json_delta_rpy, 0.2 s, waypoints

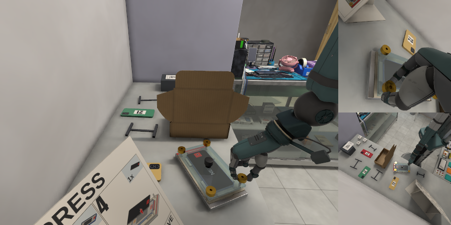R 387 240 60, 0 0 -100, 83 56 0, 10, tips 15 29 124, 16 63 125, 6 45 63. Base. Camera 291 636 452, 59 -64 -49, -73 -68 1

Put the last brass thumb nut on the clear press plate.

{"arm": {"position": {"x": 0.1, "y": 0.1, "z": -3.6}, "rotation": {"roll": 0.1, "pitch": 0.1, "yaw": 0.1}, "grip": 0.00, "thumb": {"thumb_x": 0.8, "thumb_y": 12.6, "thumb_z": -3.5}, "index": {"index_x": 1.4, "index_y": -12.1, "index_z": -3.4}, "middle": {"middle_x": 0.0, "middle_y": -0.5, "middle_z": 0.2}}, "base": {"forward": -0.1, "left": 0.0, "turn_left": 0.0}}
